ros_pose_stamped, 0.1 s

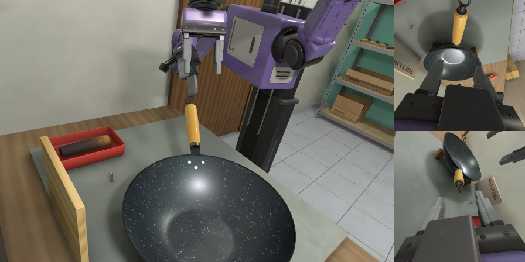R 437 205 200, 26 91 -34, 59 13 80, 60. L 476 344 288, 4 40 -92, -95 30 9, 60. Base. Camera 758 858 463, -44 -75 -50, -90 41 16
right_pose: {position: {x: 0.4369, y: 0.2054, z: 0.2000}, orientation: {x: -0.330, y: -0.749, z: -0.569, w: 0.080}}
right_gripper: {position: 0.0602}
left_pose: {position: {x: 0.4759, y: 0.3442, z: 0.2885}, orientation: {x: -0.572, y: 0.794, z: 0.153, w: 0.137}}
left_gripper: {position: 0.0597}
base: {forward: 0.0000, left: 0.0000, turn_left: 0.000}

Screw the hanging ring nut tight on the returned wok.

right_pose: {position: {x: 0.4345, y: 0.1932, z: 0.2042}, orientation: {x: -0.329, y: -0.749, z: -0.569, w: 0.081}}
base: {forward: 0.0001, left: 0.0000, turn_left: 0.000}
